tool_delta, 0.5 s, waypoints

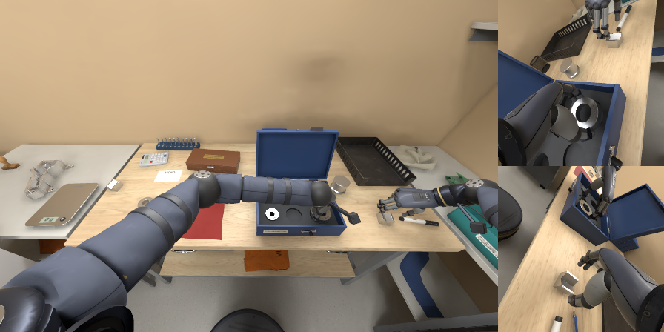R 553 566 340, 6 98 18, -95 0 30, 62, tips 15 8 125, 24 85 126, 6 85 125, -10 41 66, -21 39 59. L 275 567 343, 0 100 0, -71 0 -70, 64, tips 16 -9 125, 24 -88 125, 6 -88 125, -10 -43 56, -22 -42 51. Base. Head 10 43. Camera 1540, 0 69 73, 100 0 0

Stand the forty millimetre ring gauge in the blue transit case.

R500500500500500500501t500500500i500500500m500500500r500500500l500500500 L501498510500491500485t501477497i499511499m500512498r500500500l500500500 B500500500
